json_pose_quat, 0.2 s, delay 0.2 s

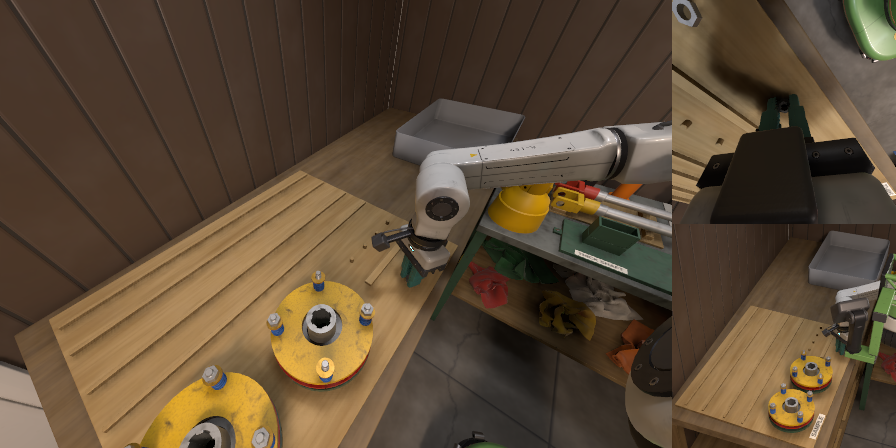R 556 -215 845, 0 0 -100, -86 51 0, 16. Base. Camera 493 130 1307, 44 -56 -70, -79 -62 0
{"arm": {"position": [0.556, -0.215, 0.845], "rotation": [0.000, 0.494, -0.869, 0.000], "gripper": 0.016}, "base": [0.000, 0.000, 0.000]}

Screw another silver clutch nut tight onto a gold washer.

{"arm": {"position": [0.567, -0.201, 0.881], "rotation": [0.000, 0.633, -0.774, 0.000], "gripper": 0.000}}
